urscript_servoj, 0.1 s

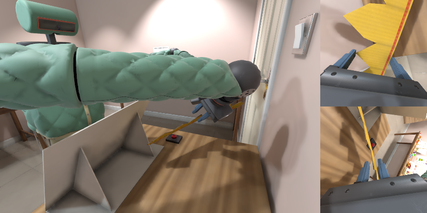R joints 99 2 -101 69 -34 88 -16, 714 274 205, -65 24 -72, -72 10 69, 25. L joints -32 100 28 123 74 -39 -61, 722 456 186, 67 -24 -70, -66 24 -72, 99. Torso joints 529. Base. Camera 969 -152 423, -69 64 -35, 70 72 -6
servoj([1.7350, 0.0290, -1.7588, 1.2102, -0.5874, 1.5301, -0.2865]) # right
rq_move(197) # right
servoj([-0.5529, 1.7462, 0.4875, 2.1426, 1.2933, -0.6827, -1.0728]) # left
rq_move(26) # left
set_torso([0.529])
set_base([0.000, 0.000, 0.0000])

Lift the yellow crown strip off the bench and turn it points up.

servoj([1.7080, 0.0264, -1.7686, 1.2658, -0.6092, 1.4764, -0.2721]) # right
rq_move(209) # right
rq_move(33) # left
